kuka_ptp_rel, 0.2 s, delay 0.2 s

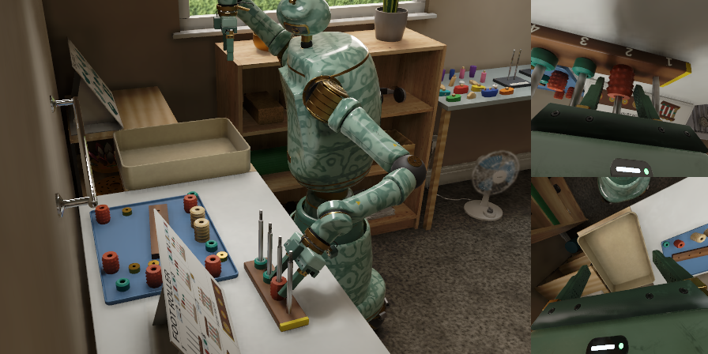R joints 143 31 -82 110 -93 129 -140, 351 -101 411, 1 0 -100, -1 100 -1, 110. L joints 134 134 -120 100 97 -56 -7, 312 670 56, 65 13 -75, -20 98 0, 52. Torso joints 232. Base. Camera 522 1743 933, -14 -87 -47, -99 16 1

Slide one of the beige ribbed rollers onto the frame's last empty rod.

L: PTP_REL {A1 -0.40, A2 0.14, A3 0.56, A4 0.22, A5 0.36, A6 -0.27, A7 -0.01}
L: GRIP(57.2)
